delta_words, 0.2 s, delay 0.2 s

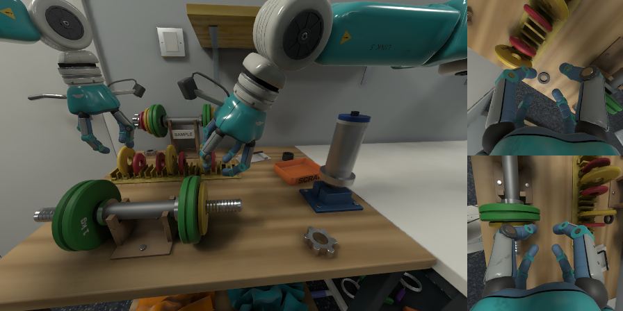R -30 130 267, -43 88 21, 60 10 80, 38, tips 0 -26 123, 25 0 123, 0 25 123, -25 0 123. L -282 121 346, 3 99 11, 100 -2 -6, 63, tips 0 38 123, 26 0 123, 0 -39 123, -26 0 123. Base. Head -14 24. Camera 252, 0 40 91, 100 0 0

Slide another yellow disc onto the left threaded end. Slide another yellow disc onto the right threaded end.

R left 35 up 6 away 71 tipaway 7 cw 5 tipright 13 open 1t500500500i501500500m500501500r499500500 L left 10 up 3 away 13 tipaway 3 ccw 42 tipright 5 close 24t500489499i495500499m500512499r505500499 B500500500
